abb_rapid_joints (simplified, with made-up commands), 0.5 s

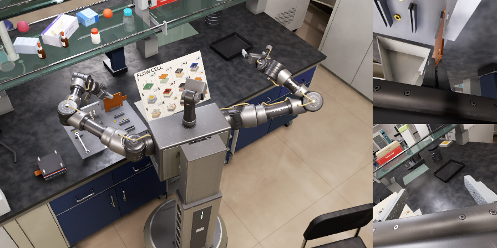R joints 61 113 -20 139 -61 -16 -28, 405 -540 407, 93 -22 -29, -28 -94 -18, 110. L joints 97 44 -95 79 -60 29 56, 632 248 128, 12 -60 -79, 98 20 0, 2. Torso joints 688. Base. Camera -971 485 1710, 59 -27 -76, -38 -92 3
T_ROB_R: MoveAbsJ [60.9,113.3,-19.6,139.4,-61.1,-15.9,-28.3], v10, fine, tool0;
T_ROB_R: g_MoveTo 110.0;
T_ROB_L: MoveAbsJ [96.5,43.8,-94.7,79.2,-60.1,28.9,55.6], v10, fine, tool0;
T_ROB_L: g_MoveTo 2.2;
Set_torso [688.3];
Set_base [0.0,0.0,0.0];

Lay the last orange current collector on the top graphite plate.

T_ROB_R: MoveAbsJ [60.8,113.4,-19.4,139.5,-61.2,-15.9,-28.1], v10, fine, tool0;
T_ROB_L: MoveAbsJ [108.2,44.4,-94.4,79.2,-67.0,34.9,57.4], v300, fine, tool0;
T_ROB_L: g_MoveTo 0.0;
